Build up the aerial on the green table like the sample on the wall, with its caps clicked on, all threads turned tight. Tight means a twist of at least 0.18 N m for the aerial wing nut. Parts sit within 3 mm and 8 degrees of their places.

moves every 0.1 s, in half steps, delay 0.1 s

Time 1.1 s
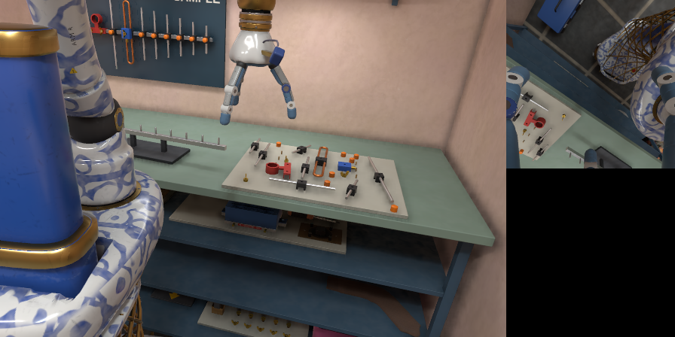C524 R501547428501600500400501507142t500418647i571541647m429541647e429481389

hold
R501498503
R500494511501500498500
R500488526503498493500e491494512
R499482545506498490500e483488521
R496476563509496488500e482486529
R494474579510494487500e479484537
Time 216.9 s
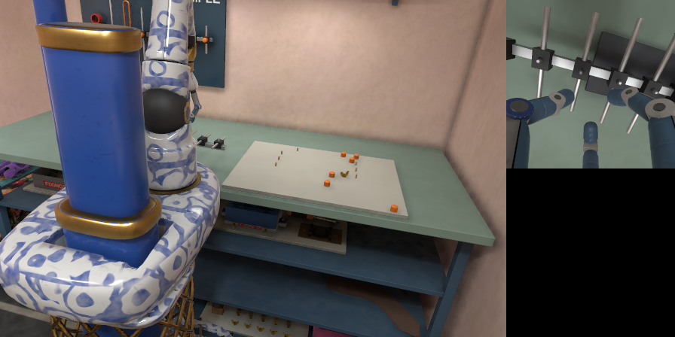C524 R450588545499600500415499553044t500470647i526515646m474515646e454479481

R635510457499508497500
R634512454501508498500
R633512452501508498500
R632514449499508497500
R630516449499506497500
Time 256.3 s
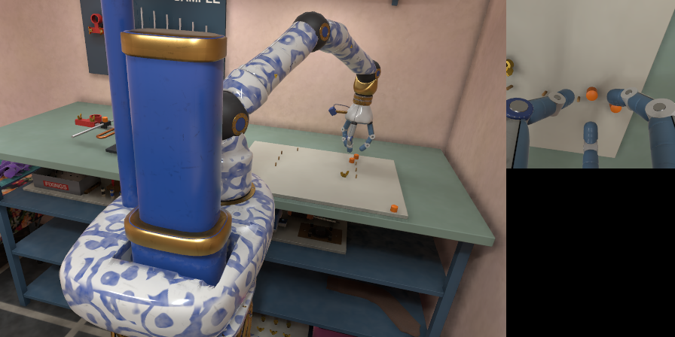C524 R591605544499600500555501583044t500470646i526515646m474515647e535515493

R500500500501500498500
hold
hold
R500512500t500504501i497498501m505497500
R498526499
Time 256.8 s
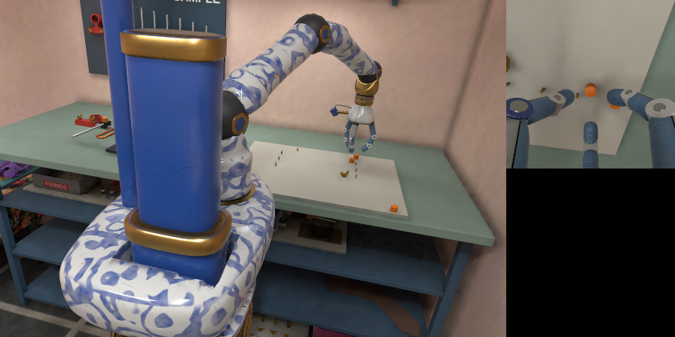C524 R592605544500600500556500583044t500470646i526515646m474515647e535516493

R498536499t500505500i496498500m505497499
R498538499t500506500i495497500m505497500
R500532500t500502499i498499499m502499499
R500524500t500505498i494496498m506497498
R500512500t500501500i498499500m501499500
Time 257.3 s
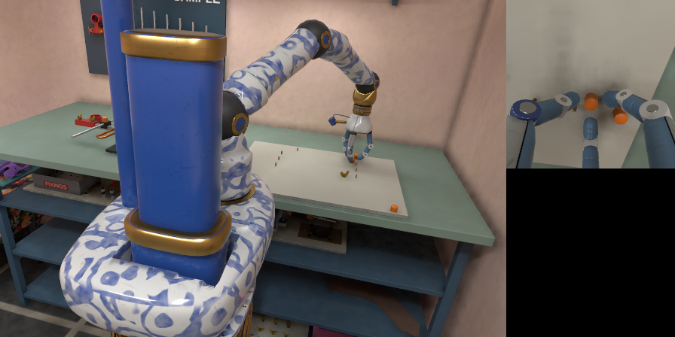C524 R592614544500600500556500583030t500478647i521512647m481511647e536519495

Rt500503499i497498499m503498499
Rt500506498i493496497m507496497
Rt500510496i488493494m513493494
Rt500499502i501500502m499500502
Rt500496502i504503502m496502502
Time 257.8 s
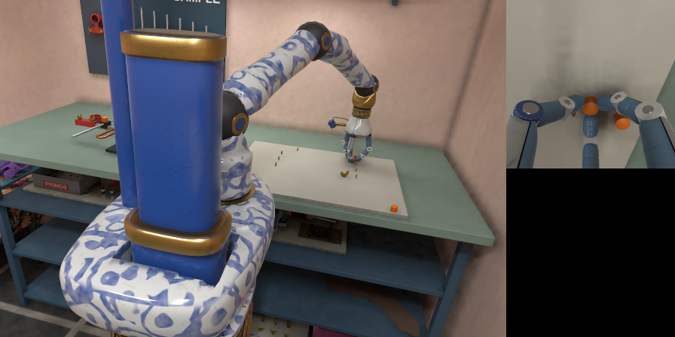C524 R592616544500600500556500583015t500484644i513508644m488507644e537520495

Rt500499500i499500500m501500500
Rt500508497i490495496m509495496
Rt500511496i487492494m513493494
Rt500497502i503502502m497502502
Rt500499500i499499500m501499500
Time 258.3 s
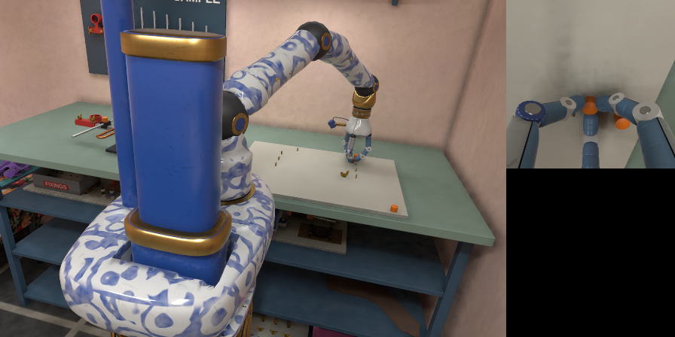C524 R592616544500600500556500583014t500484645i513508645m488507644e537520495

Rt500504498i494496497m506496497
Rt500509496i489494494m511494494
hold
Rt500509496m510494494
Ri490494495
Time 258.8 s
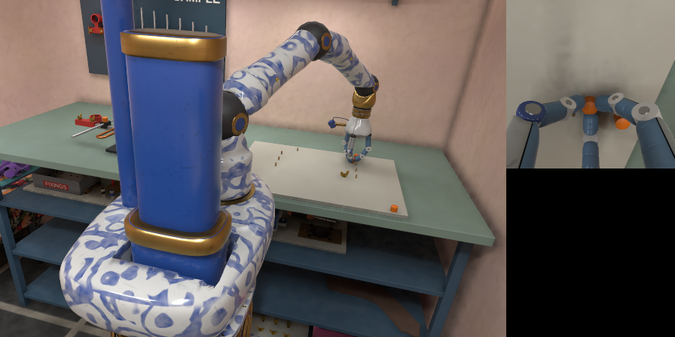C524 R592616544500600500556500583013t500484645i512507645m489507645e537520495

hold
R500496500
R500482500
R498460499
R489428500
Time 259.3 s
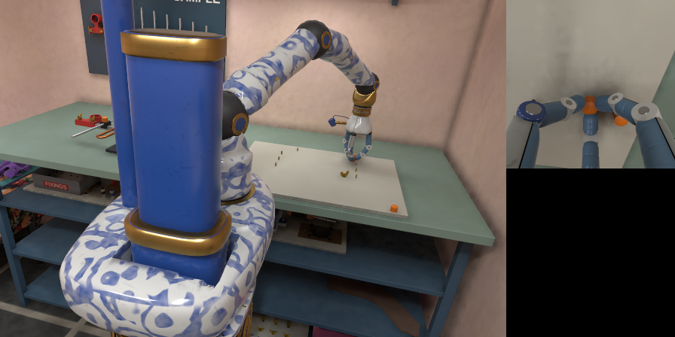C524 R592613544500600500556500583013t500484645i512507645m489506645e536519495

R472402500
R434400499
R396416497
R369442495
R356466494
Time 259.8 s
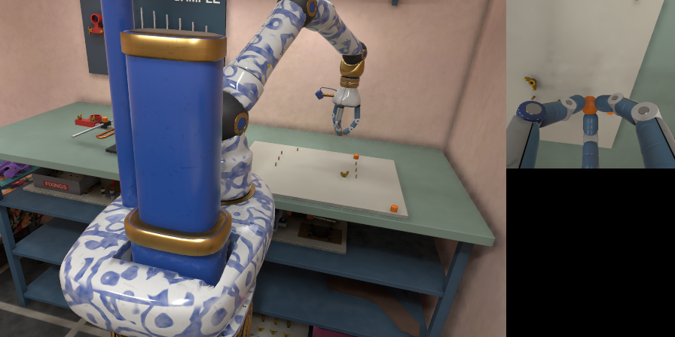C524 R575590543501600501556499583013t500484645i512507645m489506645e524501489

R350484494
R348496493
R348500493
R348500493497500501500
R348500493
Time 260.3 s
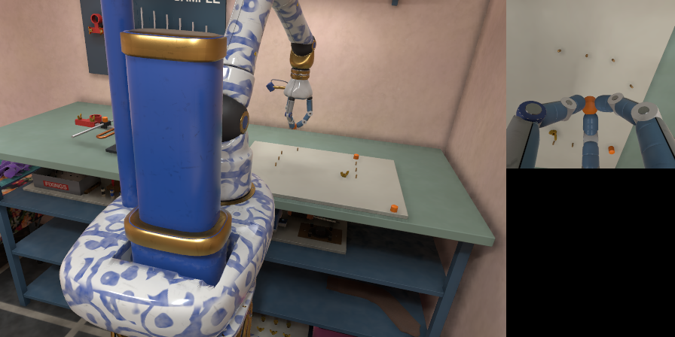C524 R534587542501600501556499583013t500484645i512507645m489506645e503485480

R348500493
R350500494
R351500495
R350500494
R352500493
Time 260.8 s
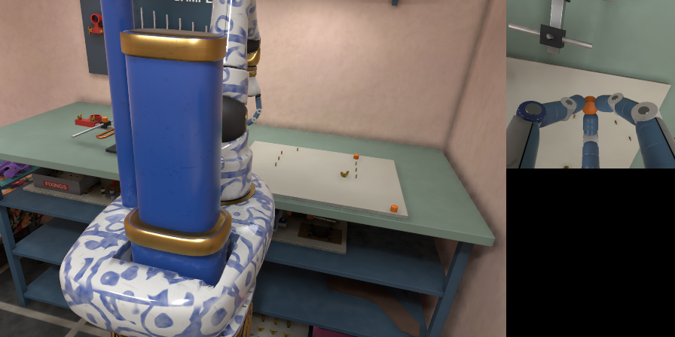C524 R493587540501600501556499583013t500484645i512507645m489506645e488480474

R356500494
R364500495
R386500495
R413500498500500500500
R441500498
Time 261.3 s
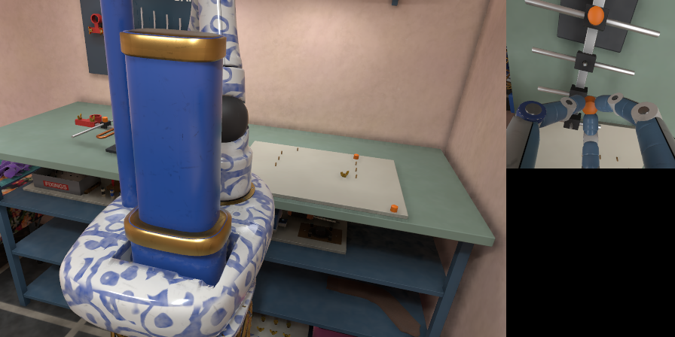C524 R459587539500600501556499583013t500484645i512507645m489506645e477480474

R460498499499500502500
R479500498
hold
Ri489495494m510495495
hold
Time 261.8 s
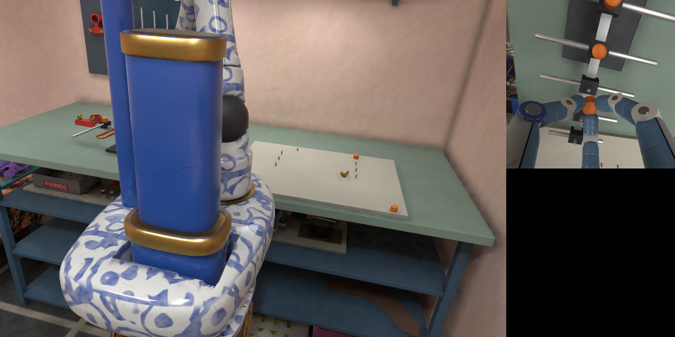C524 R449587539500600500556500583013t500484645i512507645m489506645e473481475

hold
R500504500
R500508500
R498510499
R499510497502500501500
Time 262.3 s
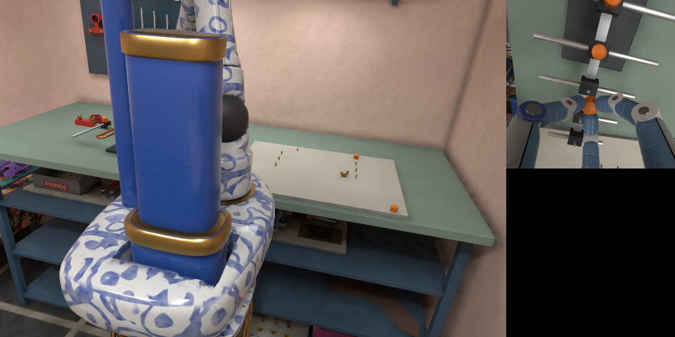C524 R449589539500600500556500583013t500485645i512508645m489507645e473481476

R499510497
R501510498501500503500
R500512500
R500510500
R498510499
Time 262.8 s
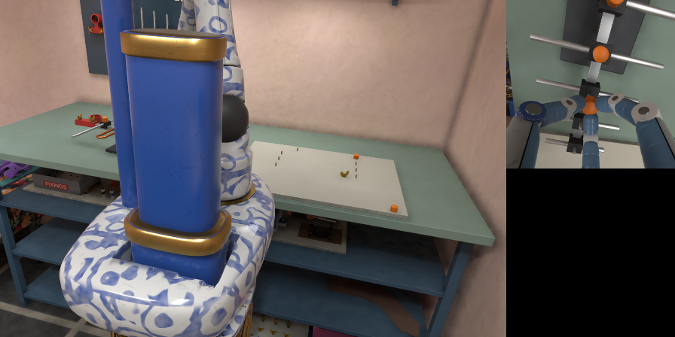C524 R449592539499600501556500583013t500485645i512508645m489507645e473482476

R500510500
R500512500
R501512498
R501510498
R500508500
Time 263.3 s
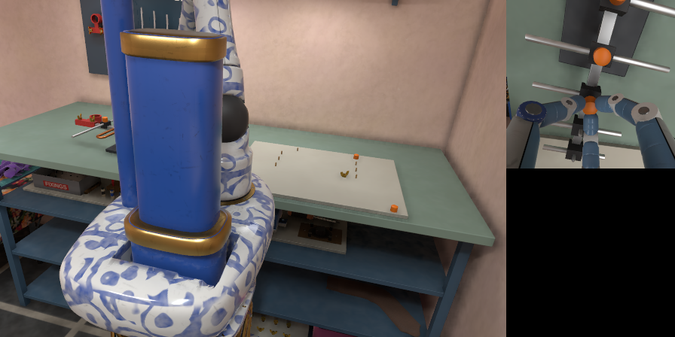C524 R449595538499600501556500583013t500485645i512508645m489507645e472483478

hold
hold
hold
R502500501t500513494i484490490m516490490
R502502501t500519490i476486483m524486483
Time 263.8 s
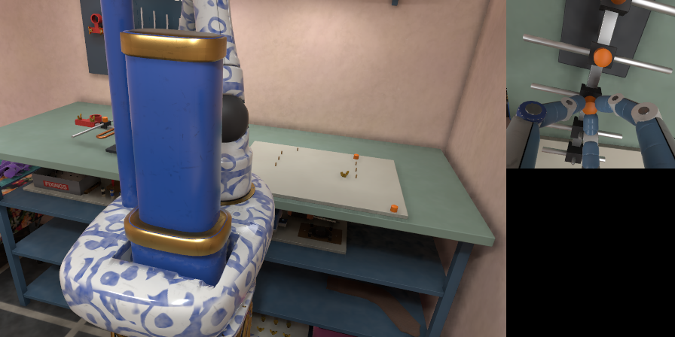C524 R449596538499600501556500583013t500485645i512507645m489507645e472483479

R502506501t500520489i476486482m524486482
R500508500m523487483
R500508500
R500510500
R500512500
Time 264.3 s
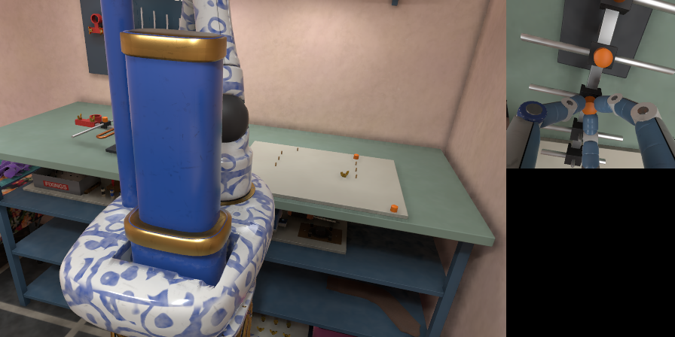C524 R449597538499600501556500583011t500485645i511507644m490506644e472483479

R500512500
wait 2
R502504501t500511494i486492492m514492492
R502500501t500501500i498499500m502499500
R500500500t500499500i500501500m499500500
R500500500t500499500i501501500m499501500
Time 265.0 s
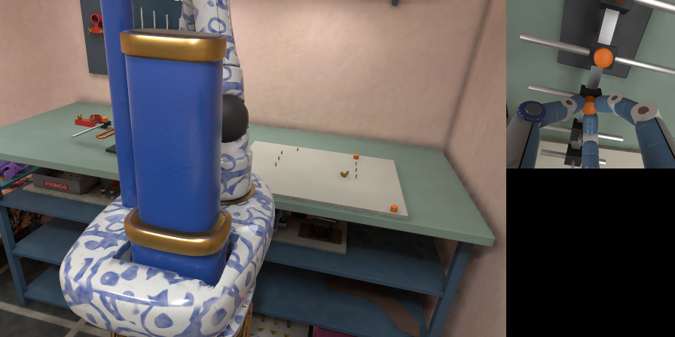C524 R449597538499600501556500583012t500484645i512506645m489506645e472483479

Rt500499499i501501499m499501499
Rt500498499i502501499m498501499
Rt500493500i507504500m492505500
R500490500i506504501m492505501
R500474500t500490501i509506502m489506502
R514460501t500494501i507504502
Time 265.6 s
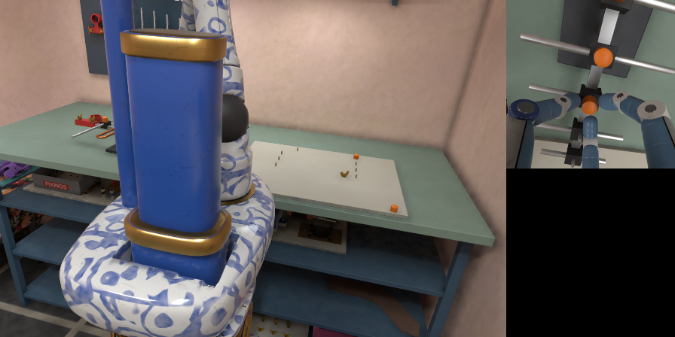C524 R449596538499600501556500583027t500477645i518510645m482510645e472483479

R542454504t500496501m495503501
R576464509i503502501m497502501
R613482513t500499500
R639494514
R649500514
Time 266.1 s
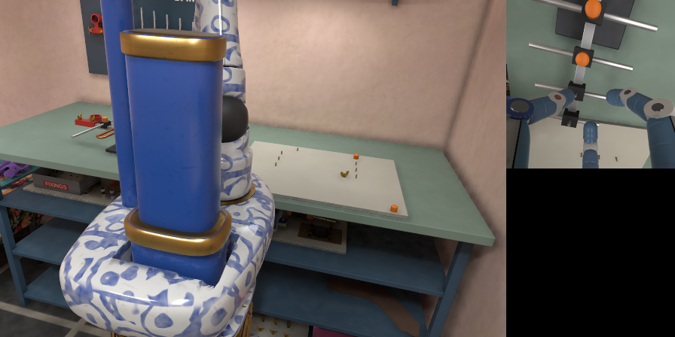C524 R465587540499600501556500583043t500470647i525515647m475515647e479480473

R651500515
R650502517
R651508515
R649516514
R647524515
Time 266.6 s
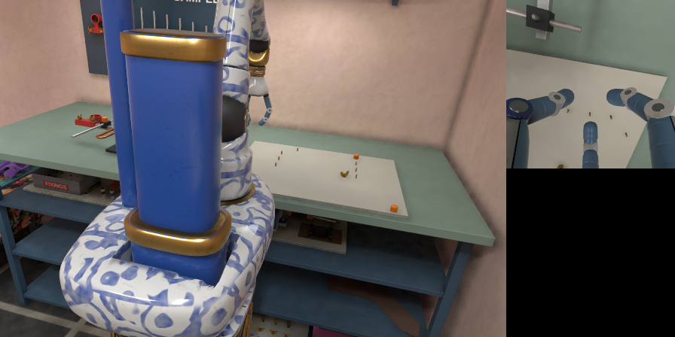C524 R507588544498600500556501583044t500470646i525515647m474515647e492482477

R647528515
R649528516
R649530516
R649530516
R646532517
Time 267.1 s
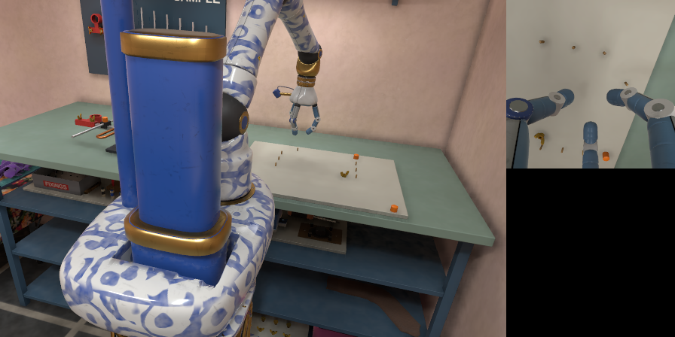C524 R548595548499600500556501583044t500470646i525515647m474515647e510493489

R644532516
R642530518
R627528516
R604524514
R577518511
